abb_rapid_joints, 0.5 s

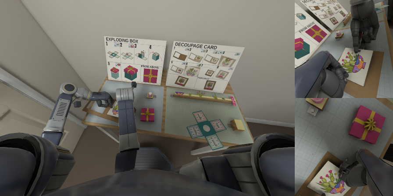R joints -94 64 83 86 -57 -88 119, 383 150 24, 26 66 -70, -19 -68 -71, 0, tips 15 42 124, 24 53 126, 6 52 126, -10 43 56, -22 42 51. L joints 73 43 -71 85 88 -90 -55, 414 242 15, -19 -27 -95, -46 87 -15, 0, tips 21 -44 80, 17 -49 125, 6 -44 74, -10 -40 66, -22 -38 60. Torso joints 532. Base. Head 0 56. Camera 102 3 581, 56 0 -83, 0 -100 0
T_ROB_R: MoveAbsJ [-94.4,63.6,83.1,86.4,-57.0,-88.0,119.0], vmax, fine, tool0;
T_ROB_R: g_MoveTo 0.0;
T_ROB_R: Set_thumb [15.4,42.2,123.9];
T_ROB_R: Set_index [23.7,53.5,125.8];
T_ROB_R: Set_middle [6.0,51.9,125.7];
T_ROB_R: Set_ring [-9.8,42.6,56.3];
T_ROB_R: Set_little [-22.1,41.9,51.2];
T_ROB_L: MoveAbsJ [73.5,42.9,-70.7,84.7,88.3,-89.6,-55.4], vmax, fine, tool0;
T_ROB_L: g_MoveTo 0.0;
T_ROB_L: Set_thumb [21.2,-44.2,80.3];
T_ROB_L: Set_index [17.0,-48.7,124.8];
T_ROB_L: Set_middle [6.1,-43.6,74.1];
T_ROB_L: Set_ring [-9.8,-40.3,66.2];
T_ROB_L: Set_little [-22.3,-38.3,60.3];
Set_torso [532.2];
Set_base [0.0,0.0,0.0];
Set_head [0.0,56.0];

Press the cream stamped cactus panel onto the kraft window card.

T_ROB_R: MoveAbsJ [-94.3,63.5,82.9,86.0,-57.5,-88.1,119.4], vmax, fine, tool0;
T_ROB_R: g_MoveTo 8.3;
T_ROB_R: Set_thumb [15.5,33.9,123.6];
T_ROB_R: Set_index [23.9,61.3,125.0];
T_ROB_R: Set_middle [5.5,60.4,125.2];
T_ROB_R: Set_ring [-9.8,41.7,58.2];
T_ROB_R: Set_little [-21.9,41.9,52.7];
T_ROB_L: MoveAbsJ [73.3,42.6,-70.9,84.3,88.0,-89.3,-55.7], vmax, fine, tool0;
T_ROB_L: Set_thumb [20.8,-43.8,80.5];
T_ROB_L: Set_index [15.8,-53.4,126.4];
T_ROB_L: Set_middle [6.1,-43.7,74.0];
T_ROB_L: Set_ring [-9.8,-39.8,66.2];
T_ROB_L: Set_little [-22.2,-38.3,60.2];
